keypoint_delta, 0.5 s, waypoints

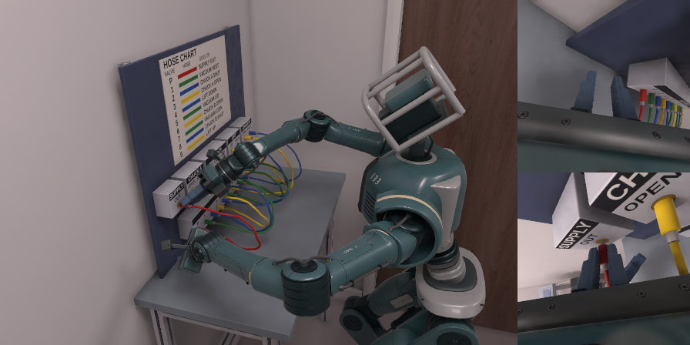R -223 569 981, -81 52 -26, 23 70 68, 12. L -242 706 936, -48 58 66, 29 -60 74, 22. Base. Camera 1618, -2 44 90, 100 5 0

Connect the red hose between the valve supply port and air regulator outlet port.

R481501514494497512491489504 L499501500501500500501500500 B500500500
